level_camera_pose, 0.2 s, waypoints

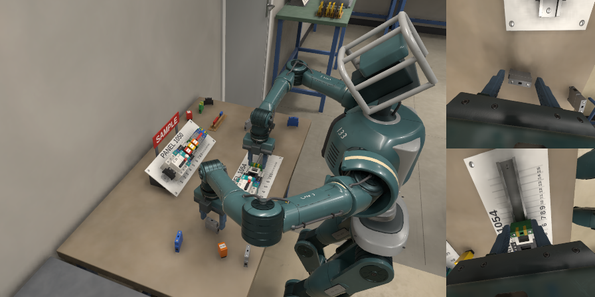R 135 862 1033, 0 100 1, 93 0 -37, 43. L -28 870 758, 1 100 -1, 81 -1 -58, 64. Base. Camera 915, 0 61 79, 100 -1 0
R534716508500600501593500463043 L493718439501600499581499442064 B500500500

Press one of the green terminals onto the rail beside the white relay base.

R534718508500600501593500463032 L493717439500600499581499442064
